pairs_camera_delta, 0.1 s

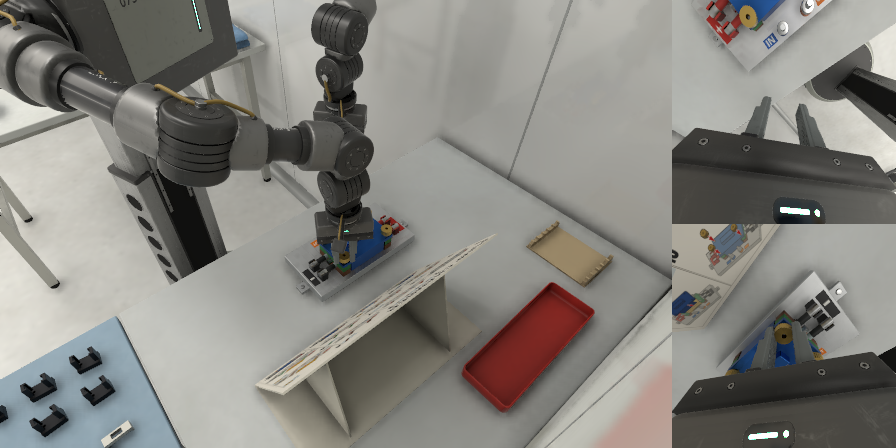R 17 69 918, 2 68 73, -99 10 -7, 22. L 12 -166 1007, 2 68 73, -98 -12 14, 36. Base. Camera 797, -2 -68 -73

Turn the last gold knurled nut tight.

R: position x=+0 y=-1 z=+0 rotation rx=+0.5 ry=+18.0 rz=+19.1 grip=-22 | L: position x=+0 y=+0 z=+1 | base forward=+0 left=+0 turn_left=+0.0
